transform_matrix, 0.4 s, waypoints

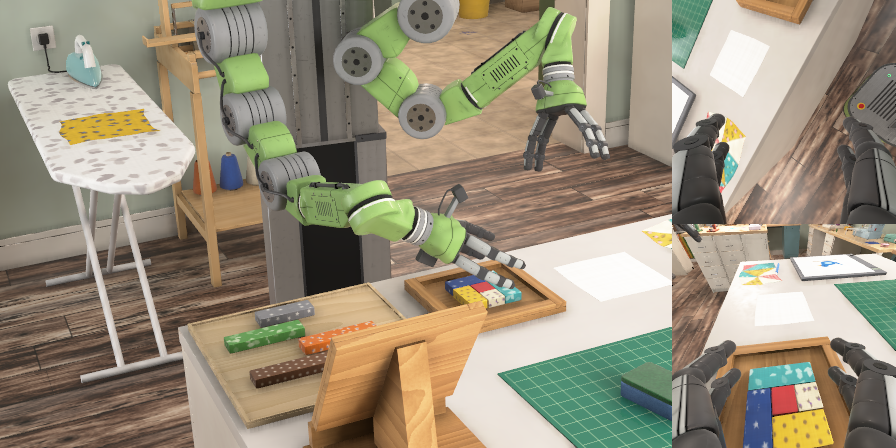R 576 158 74, -4 86 -51, 100 5 0, 106, tips 18 -61 147, 18 60 147, -18 61 147, -18 -61 147. L 302 399 129, 47 -9 -88, -74 -59 -33, 126, tips 18 74 147, 18 -74 147, -18 -74 147, -18 74 147. Base. Camera 2163 -430 857, -90 18 -39, 22 97 -6
right matrix: -0.026 0.999 -0.042 0.576 0.506 0.049 0.861 0.158 0.862 0.001 -0.507 0.074; gripper: 0.106; thumb: 0.018 -0.061 0.147; index: 0.018 0.060 0.147; middle: -0.018 0.061 0.147; ring: -0.018 -0.061 0.147
left matrix: 0.486 -0.739 0.467 0.302 -0.805 -0.587 -0.091 0.399 0.341 -0.331 -0.880 0.129; gripper: 0.126; thumb: 0.018 0.074 0.147; index: 0.018 -0.074 0.147; middle: -0.018 -0.074 0.147; ring: -0.018 0.074 0.147
base: 0.000 0.000 0.000

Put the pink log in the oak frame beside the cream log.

right matrix: 0.191 0.928 0.321 0.614 0.473 -0.373 0.798 0.090 0.860 -0.001 -0.510 0.095; index: 0.018 0.061 0.147
left matrix: 0.486 -0.739 0.467 0.302 -0.805 -0.586 -0.090 0.399 0.340 -0.332 -0.880 0.130
